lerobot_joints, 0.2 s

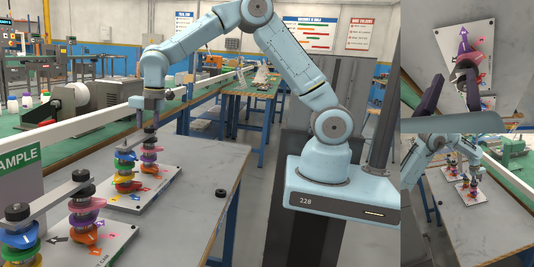R joints 90 37 24 92 -36 64 -80, 205 -524 161, -1 0 -100, -6 100 0, 41. Torso joints 496. Camera 1038 -143 404, -93 -26 -27, -28 96 6
{"j1.pos": 89.7, "j2.pos": 36.8, "j3.pos": 23.7, "j4.pos": 92.4, "j5.pos": -35.7, "j6.pos": 64.1, "j7.pos": -80.4, "grip.pos": 57, "t1.pos": 495.8}

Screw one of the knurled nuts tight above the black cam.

{"j1.pos": 87.9, "j2.pos": 36.3, "j3.pos": 23.7, "j4.pos": 93.2, "j5.pos": -34.7, "j6.pos": 63.6, "j7.pos": -77.3, "grip.pos": 28, "t1.pos": 495.8}
